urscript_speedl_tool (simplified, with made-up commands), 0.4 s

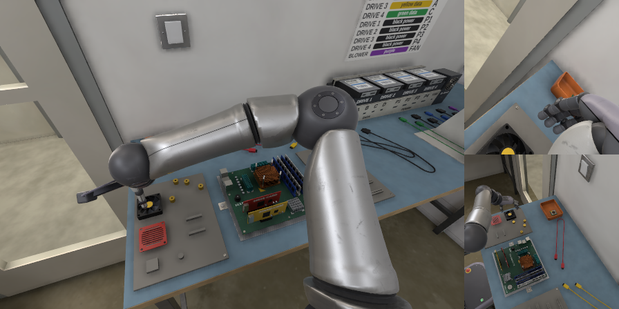R -219 408 319, -8 100 -2, -36 -1 93, 68, tips 12 -1 104, 17 79 105, 4 79 105, -11 80 102. Base. Head -30 42. Camera 475, 0 67 74, 100 0 0

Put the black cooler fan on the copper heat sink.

speedl(in_tool([0.001, 0.000, 0.025, 0.00, 0.00, 0.00]), a=5)
rq_move(39)
set_thumb([0.000, 0.000, 0.000])
set_index([0.000, 0.000, 0.000])
set_middle([0.000, 0.000, 0.000])
set_ring([0.000, 0.000, 0.000])
set_base([0.000, 0.000, 0.000])
set_head([0.00, 0.00])
